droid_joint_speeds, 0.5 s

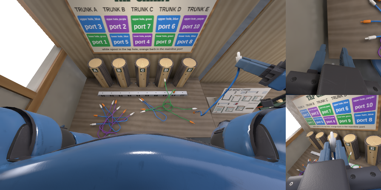R joints 69 36 142 104 -104 8, 360 -360 1488, 79 57 -23, 54 -82 -17, 14. L joints 87 -6 130 30 -106 -90, 205 548 1092, 50 22 -84, -19 -92 -35, 35. Torso joints 831. Base. Head 0 62. Camera 95 0 1738, 47 0 -88, 0 -100 0

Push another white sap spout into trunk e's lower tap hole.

[0.01, 0.26, -0.01, 0.02, 0.04, 0.16, 1.00, 0.00, 0.00, 0.00, 0.00, 0.00, 0.00, 0.62, 0.000, 0.000, 0.000, 0.000, 0.00, 0.00]
